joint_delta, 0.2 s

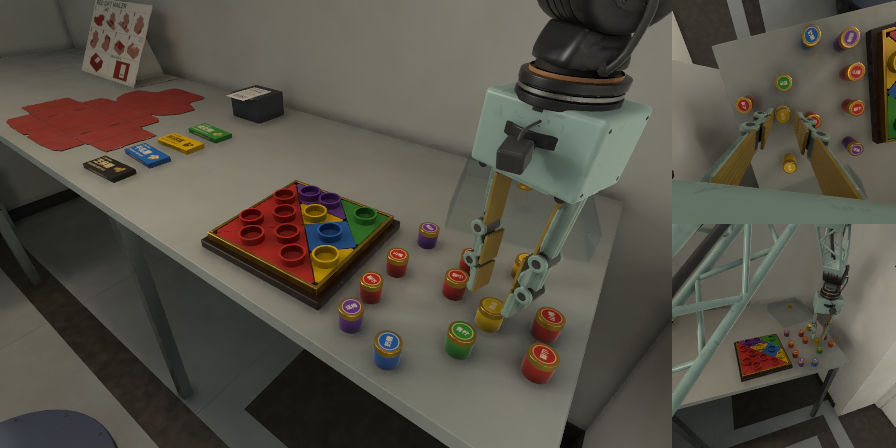R joints 50 53 82 0 45 -30, 616 -695 894, 0 0 -100, 34 94 0, 42. Torso joints 155. Base. Camera 203 -744 1236, 65 50 -57, 61 -79 1

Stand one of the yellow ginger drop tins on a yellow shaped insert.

R500502502498493502500 B500500500
